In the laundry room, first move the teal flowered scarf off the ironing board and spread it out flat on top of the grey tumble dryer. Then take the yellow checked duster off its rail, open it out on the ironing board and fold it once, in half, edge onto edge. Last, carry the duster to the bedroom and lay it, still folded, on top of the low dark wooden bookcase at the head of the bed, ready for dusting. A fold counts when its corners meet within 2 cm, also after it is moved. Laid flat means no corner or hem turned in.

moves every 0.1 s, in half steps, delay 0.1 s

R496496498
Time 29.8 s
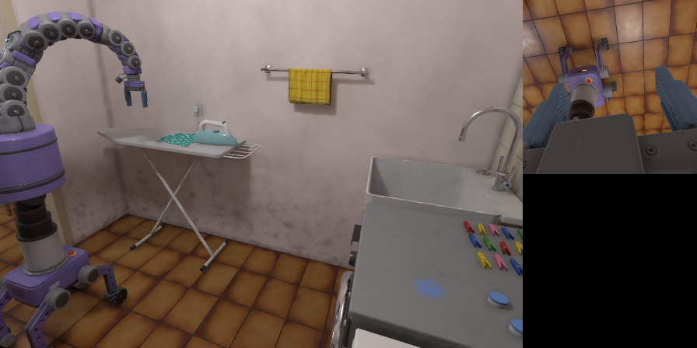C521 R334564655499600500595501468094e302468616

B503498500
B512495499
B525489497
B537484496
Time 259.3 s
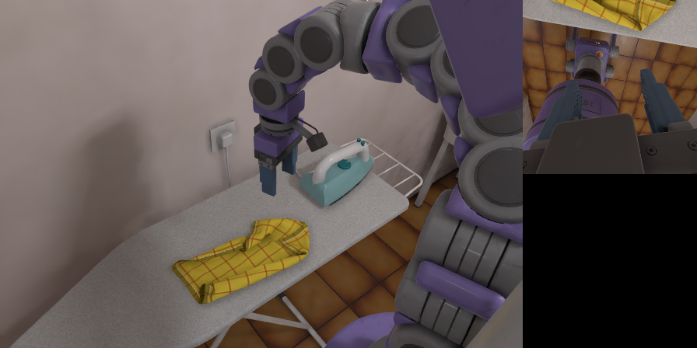C543 R511645399505600496553501585060e552554370

R489590553503482503493e478562554
R489588552503482503500
R487590553503480503493
R487588553503480503500
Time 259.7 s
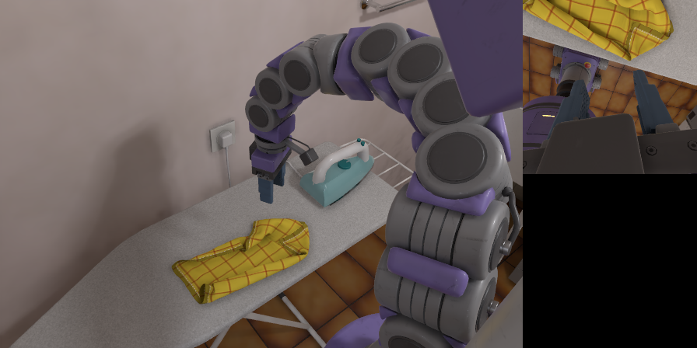C543 R508664411503600497541502591046e546567381

R487590553505482504493
R489588553505482504500
R487590553503482503493
R488590549504482501500
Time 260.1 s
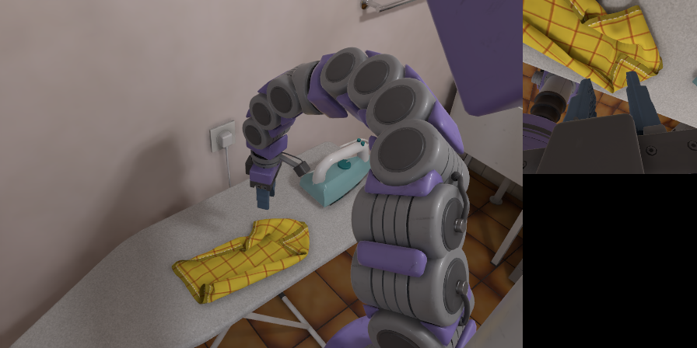C543 R505684423501600498528501596032e539581391

R489586547506482502500
R492576533503486503500
R494566521504492501500
R495562513504496501500
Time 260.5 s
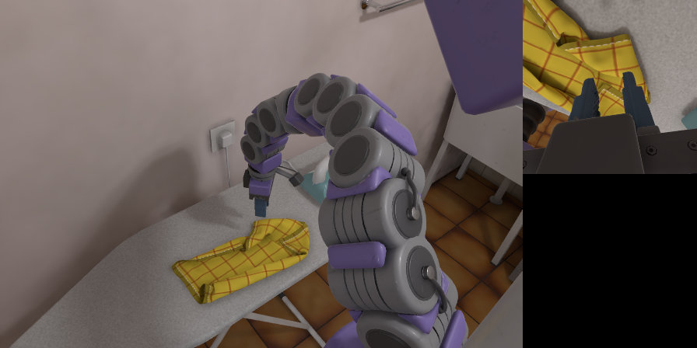C543 R503703432500600499518501598029e531595398

R496560505502498501497
R500560500e477540517
R498556499
R501548498
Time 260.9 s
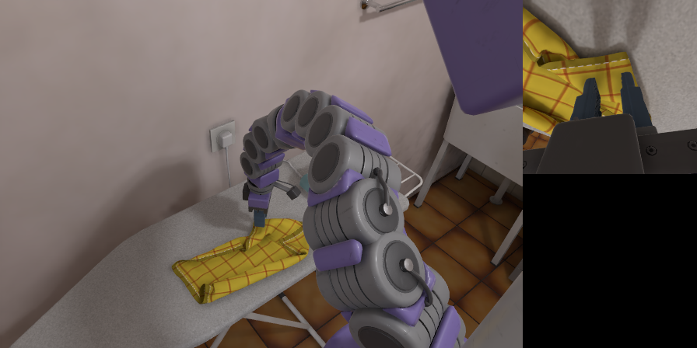C543 R503716433500600500517500599026e526605402

R499530497
R501514498
hold
hold
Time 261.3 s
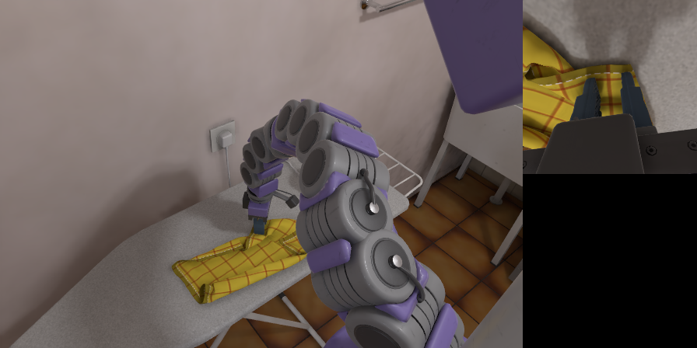C543 R503723433500600500516500599026e523611403

hold
R501498496
R501500496
R501502498
R501502498
R501502498
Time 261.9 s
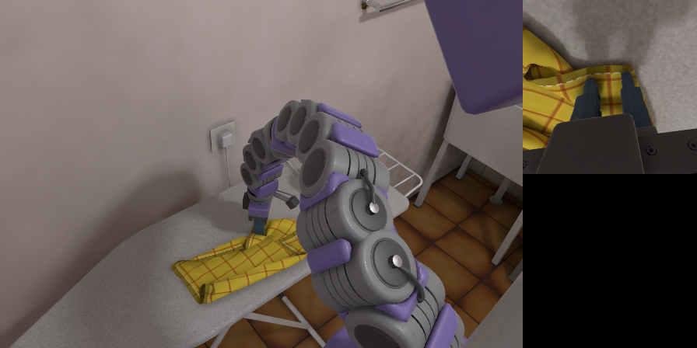C543 R503723433500600500517500599026e523611403

hold
R503500499
R503500499
R501500498500500500495
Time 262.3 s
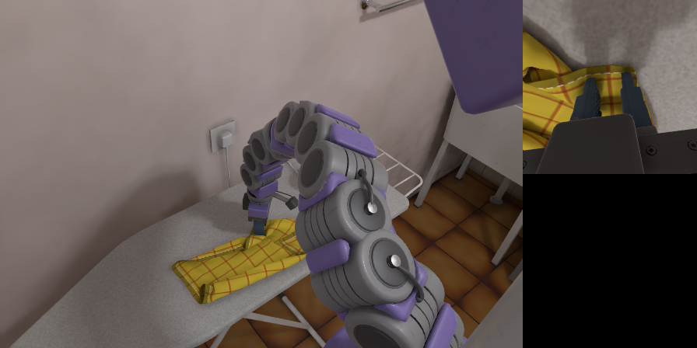C543 R503724433500600500517500599025e523612403

R501500496
hold
R503500499
R501502498500500500495
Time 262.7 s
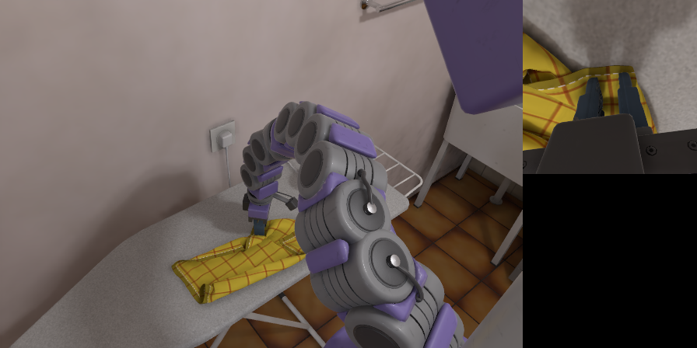C543 R503724433500600500517500599020e523612403

hold
hold
hold
R501502498500500500494
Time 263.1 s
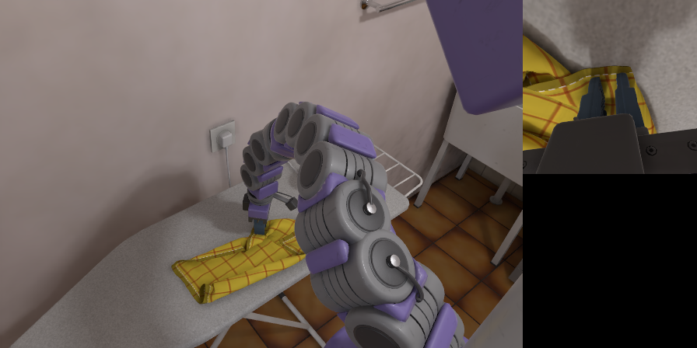C543 R503724433500600500517500599016e523612404

hold
R501502496
hold
R501502496499500502497
R501502496499500502497
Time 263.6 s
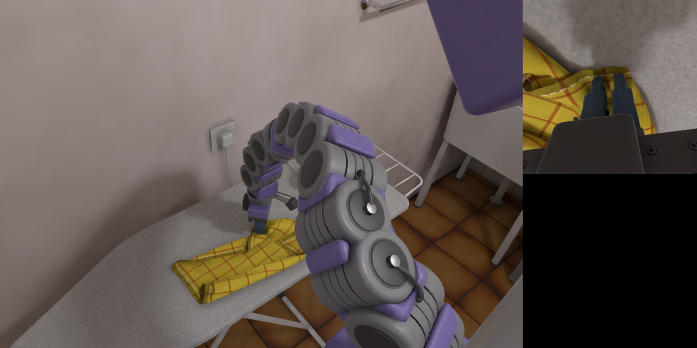C543 R503724433500600501517499599007e522612404

R501502496500500500497
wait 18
R501504496
hold
R501502496
hold
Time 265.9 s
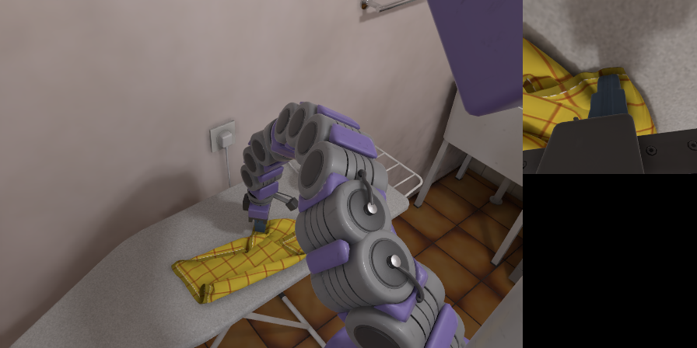C543 R503724433500600501517499599000e523612404

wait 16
R501504496
hold
R501502496
hold
hold
hold
hold
hold
hold
hold
hold
hold
hold
hold
hold
hold
R501504496
hold
hold
R501492498500500500508
R501486496498500499523
R502482488497500501500
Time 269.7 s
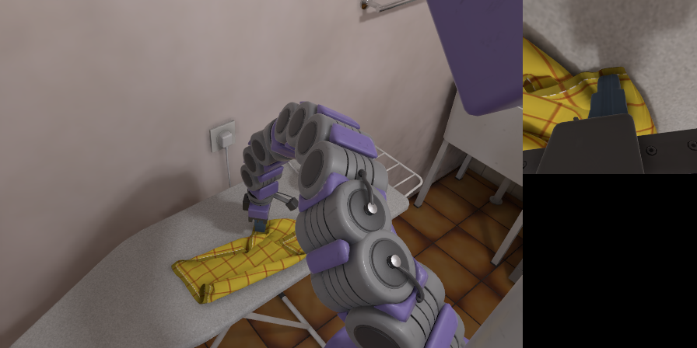C543 R503724433500600501517499599002e523612403

R503480480496500500521
R504490478496500500500
R502502484496500500500
R502508490
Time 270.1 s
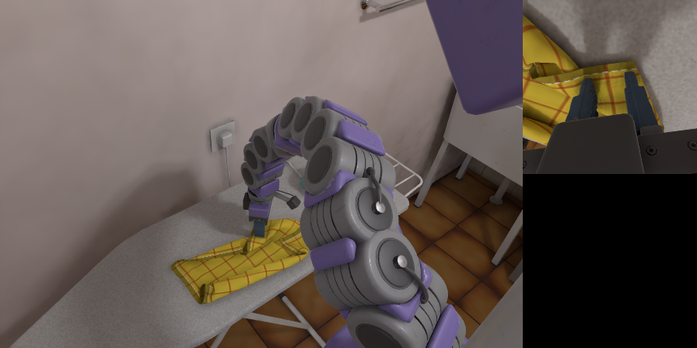C543 R503722430500600498517502599032e525610403

R501510496
R501506498
hold
hold
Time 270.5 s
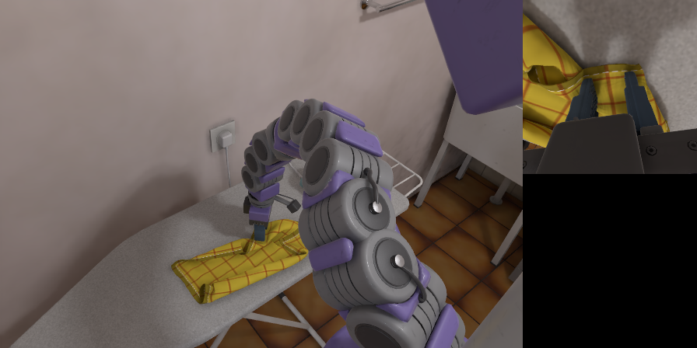C543 R503724429500600497517503599032e524611403

hold
R501500498
R501502498
hold
R501500498
hold
R501502498
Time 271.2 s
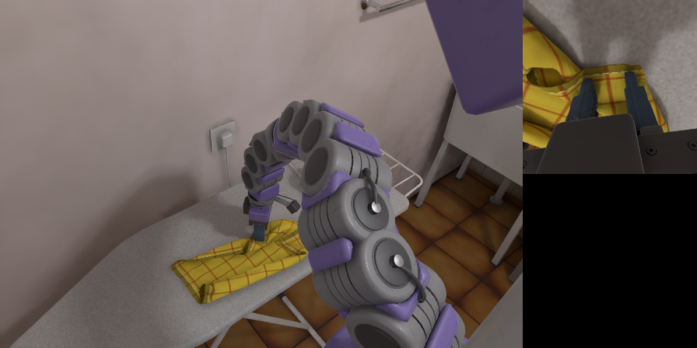C543 R503724429500600497517503599032e524611403

hold
R501502496500498500494
hold
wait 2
R501502496500500500494
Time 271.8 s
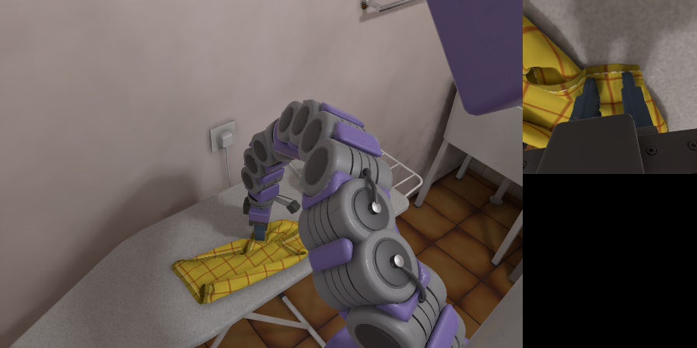C543 R503724429500600497516503599027e524611403

hold
R501504496499500502495
hold
R503502497498500499500
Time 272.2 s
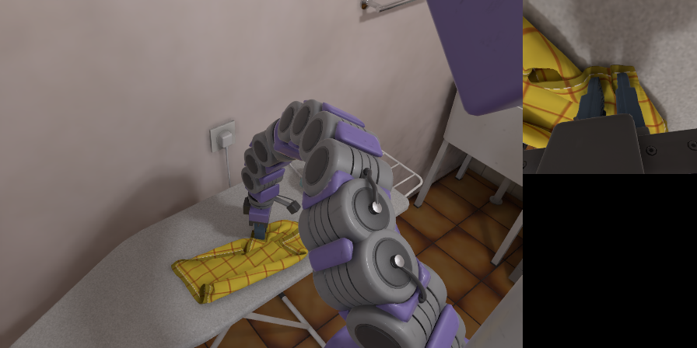C543 R503724429499600497516503599017e524612403

hold
R503502497500500500497
R503502497500500500496
R501502496500500500496
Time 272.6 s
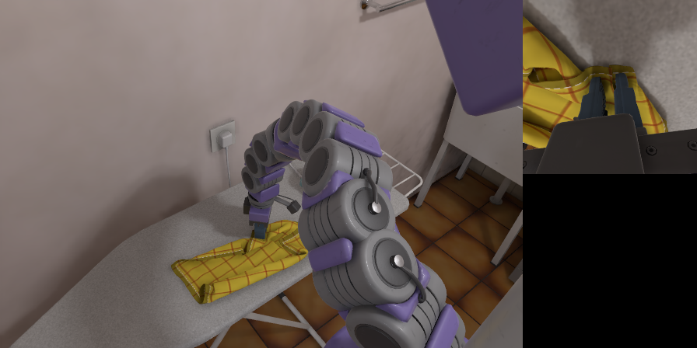C543 R503724429499600497516503599013e524612403

hold
R501502496500500500497
hold
hold
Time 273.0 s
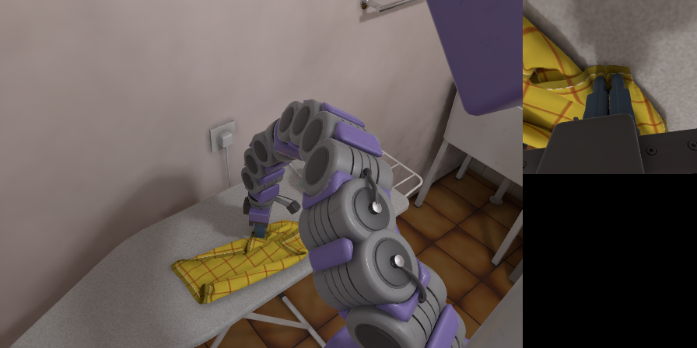C543 R503724429500600497516503599006e524611403

hold
R503504497498500499495
hold
R501502496
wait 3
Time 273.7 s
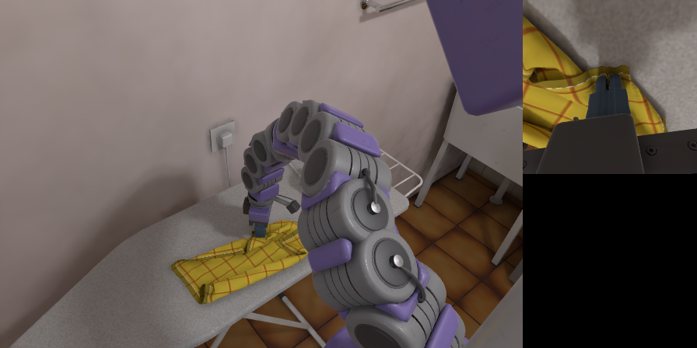C543 R503724429500600497516503599002e524612403

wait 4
R502488501
R503476503502500501500
R505456508504502500500
R505438515504504500500
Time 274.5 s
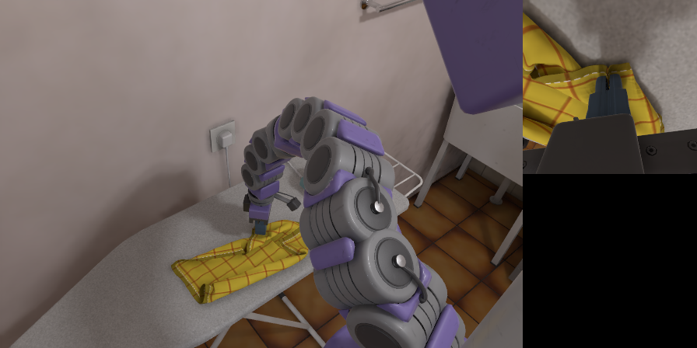C543 R503721430500600498516502599002e525610403

R504432534504512501500
R506442547502520501500
R507452560500528500500
R506458569501532498500
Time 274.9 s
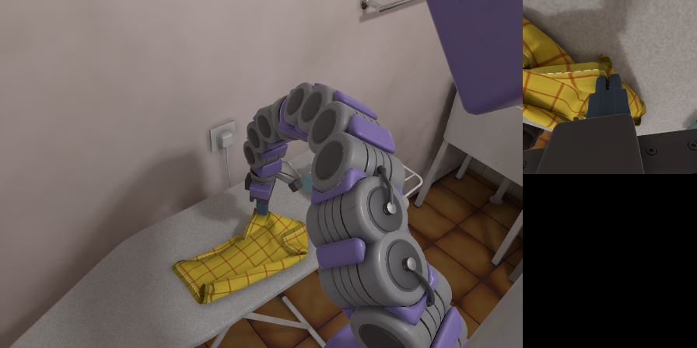C543 R504708438499600500527500596002e527602403

R506468570504532495500
R502478569508530495500
R503490567514532492500
R503496567516532491500
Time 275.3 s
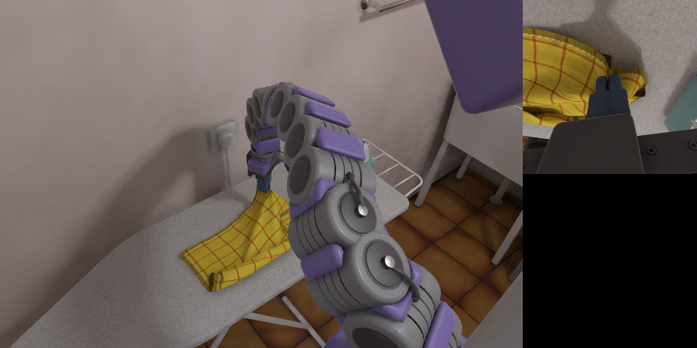C543 R505702456503600504552495585002e518605406

R503500561514528490500
R503500555514524492500
R503500537511518493500
R501500520506510496500
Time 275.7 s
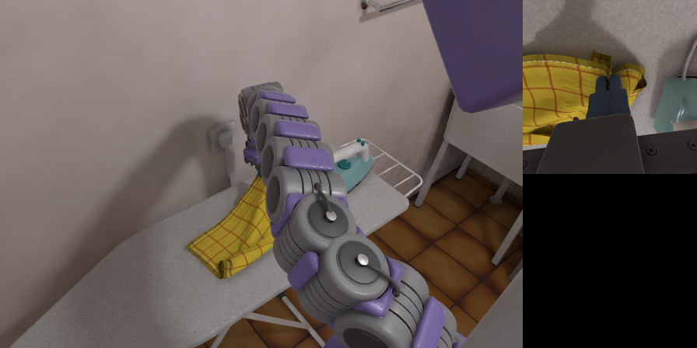C543 R506703467510599511564485575002e511611408

R501498509503504499500e487522500
Re492516499
hold
hold
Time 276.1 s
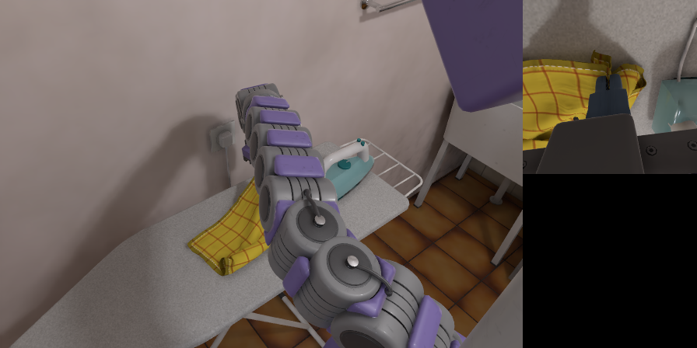C543 R506703469511599513567483573002e508615408

hold
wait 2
R499500497503502497500
R498506495508502495500
R494512493517500489500
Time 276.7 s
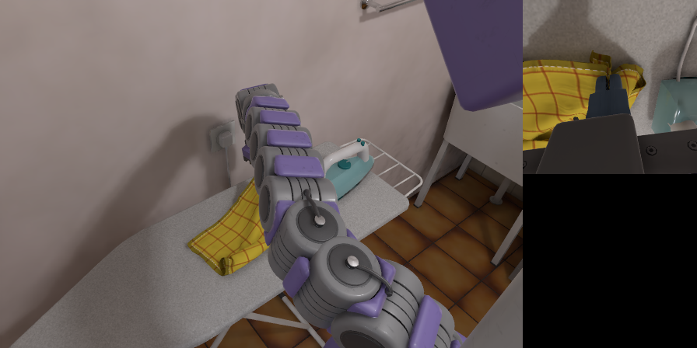C543 R506703469512598513567482572002e508615408

R491516490523500485500
R488522487524500481500e456528453
R485524484524500481500e455530453
R474528478523502485500e457528456
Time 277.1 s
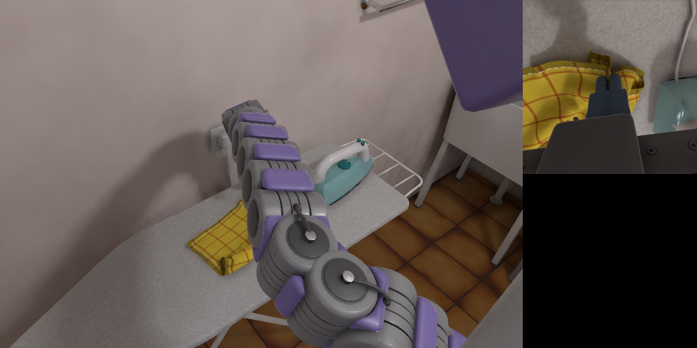C543 R504708468522594527564466568002e501619399

R470532467516504491500e461524466
R463534461510504495500e464518476
R464534459507504498500e470512484
R460528457500504504500e482498496
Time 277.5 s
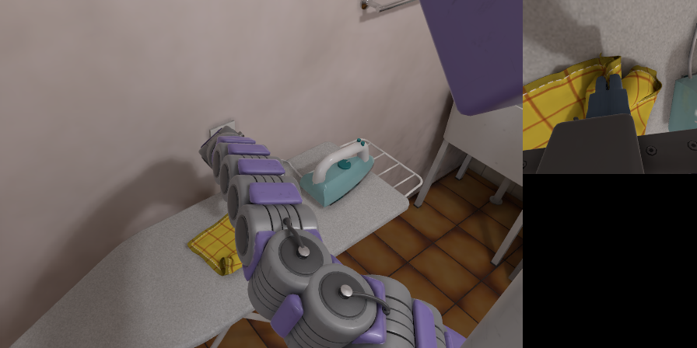C543 R497715461530588538562452562002e493624391

R463524456493504508500e489492507
R473516464492504510500
R482510474493504506500
R492504486497502503500
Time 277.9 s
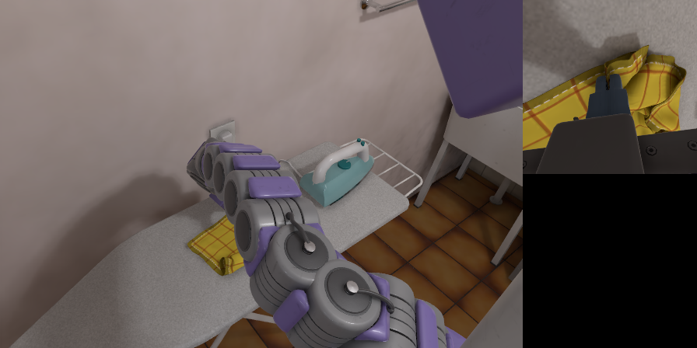C543 R489721453527589536566456561002e490623390

hold
hold
hold
hold
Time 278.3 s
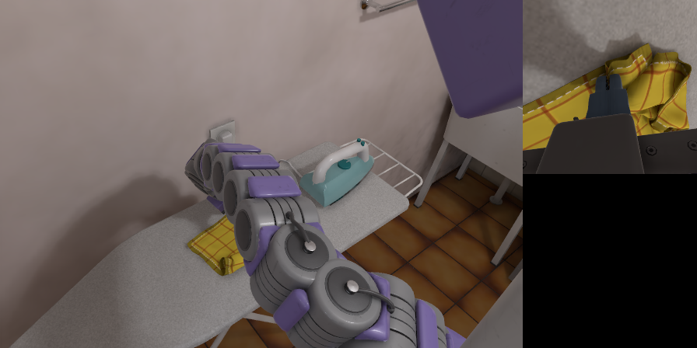C543 R487722451526590534567458561002e489623390

hold
hold
R504496500
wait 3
R503496499500500500510
R503496499500500500508
hold
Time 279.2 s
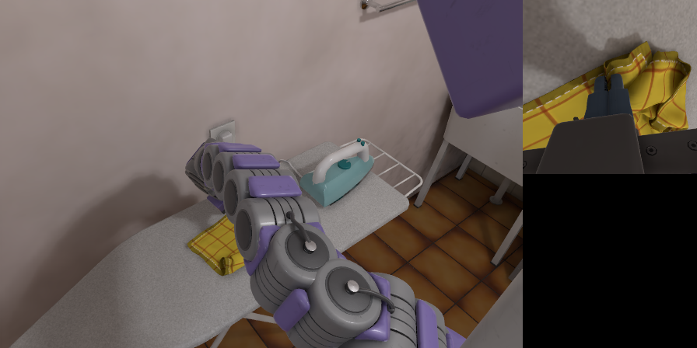C543 R488722451526590534567458561009e490623390

hold
hold
hold
hold
hold
hold
hold
hold
hold
hold
hold
hold
hold
hold
hold
hold
hold
hold
hold
R504498500
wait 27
R503496499499500502508
hold
hold
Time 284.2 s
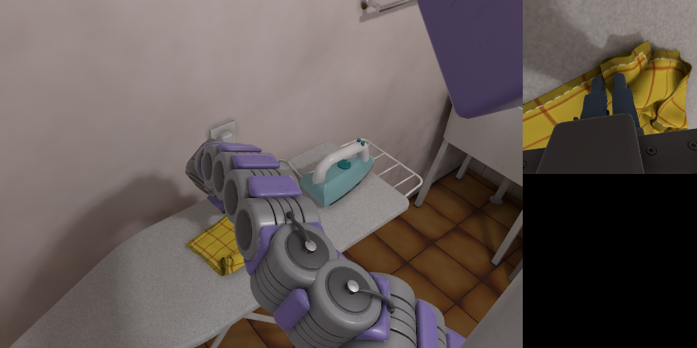C543 R488722451526590534567458561015e490623390

hold
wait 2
R503490499
R503478499
R503454499
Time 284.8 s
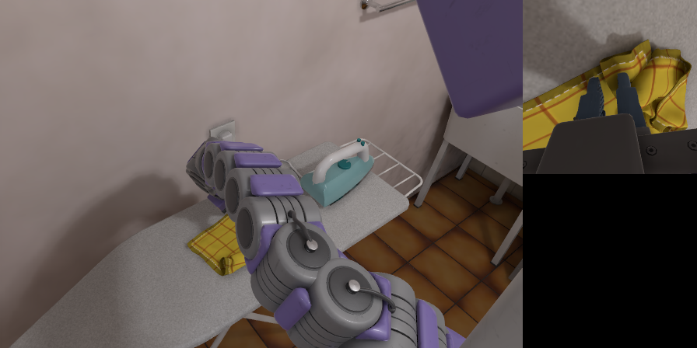C543 R488721451526591534567458561018e490623390

R504428495e520444499
R509412486497500501507e535422504
R519408471495502502500e551412506
R526410454490502503511e562406506
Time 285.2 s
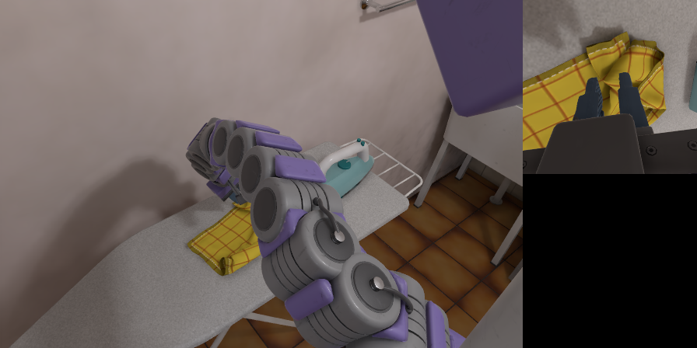C543 R488706449525591533567459562025e496611390

R529410445490500505500
R535412441488500504508
R535412436488502504500
R532412437487502506507
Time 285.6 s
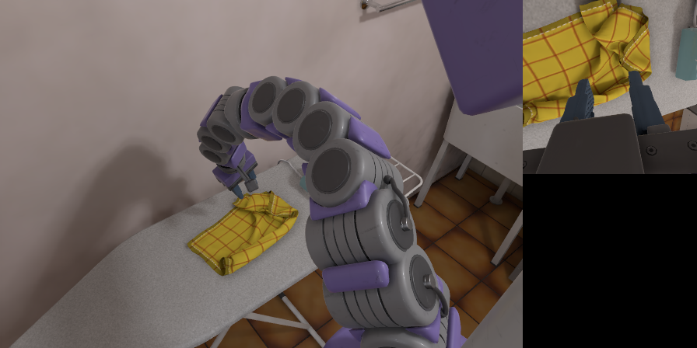C543 R494687438522594527569466564040e512591389

R532412437485502505500
R530412437485502505508
R531412435486502503500
R530412437488500504507
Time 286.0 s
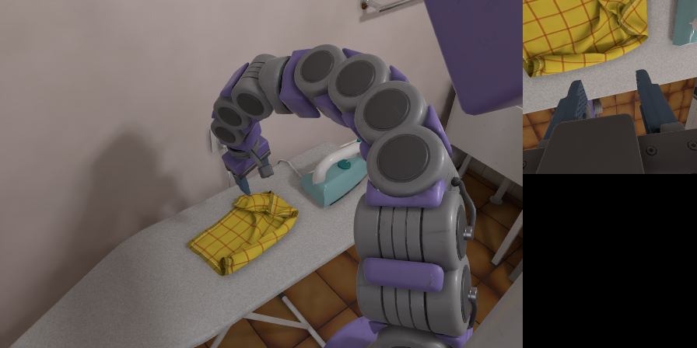C543 R500668424517597519571475566055e528576384

R531410435486500503500
R529412434485502505508
R529412434485502505500
R529412434488500504507
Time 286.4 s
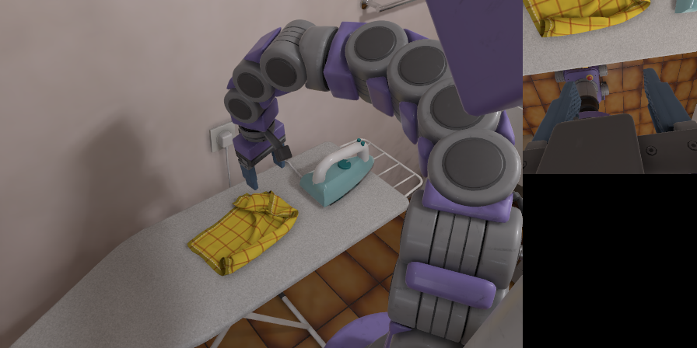C543 R505649411513599510572483568071e542565377

R529412434488500504500
R529410434486500503508
R529412434485500505500
R528414436487500506506e534446459
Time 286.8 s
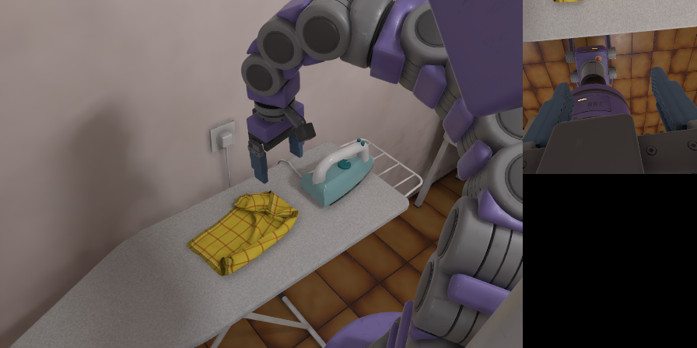C543 R512630398509600502572492569086e554555369

R527418440488502504500e520434448
R521428448490502503500e509440448
R514448463493500502500e502458460
R507470477e498476478
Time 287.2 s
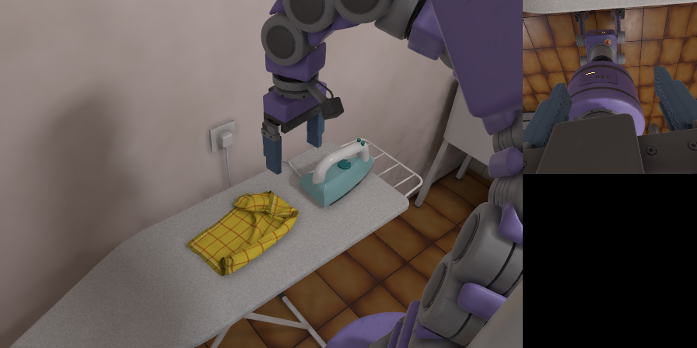C543 R517615387506600496573499569092e560543359

R502486488496500500500e496488492
hold
hold
hold
